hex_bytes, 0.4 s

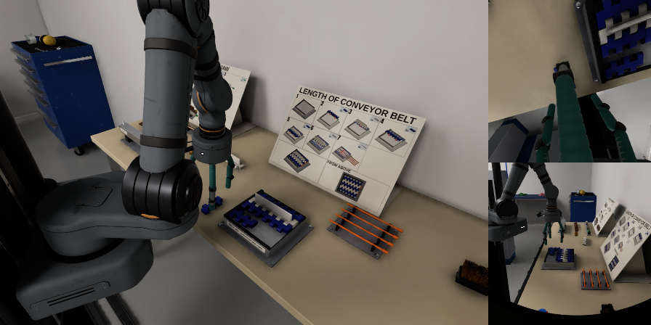R -98 521 637, -8 99 6, 92 10 -38, 102. Base. Camera 589, 0 55 84, 100 1 0

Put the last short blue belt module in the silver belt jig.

8AC6C5886819851B79349800800800
